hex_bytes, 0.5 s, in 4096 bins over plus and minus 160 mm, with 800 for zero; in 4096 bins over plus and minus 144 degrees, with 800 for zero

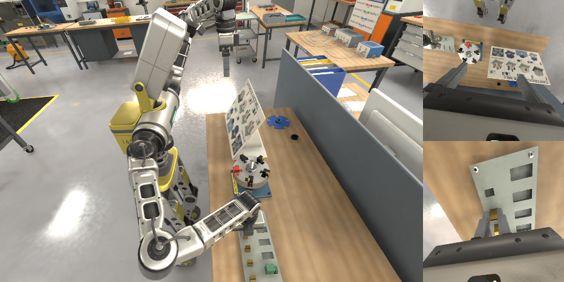R 73 764 316, 0 100 0, 100 0 5, 17. L 35 295 736, 0 100 0, 4 0 100, 110. Base. Camera 1688, -5 67 74, 100 7 0

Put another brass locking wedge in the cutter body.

8718144B27FF8007D6FFE800800800800800800000800800800
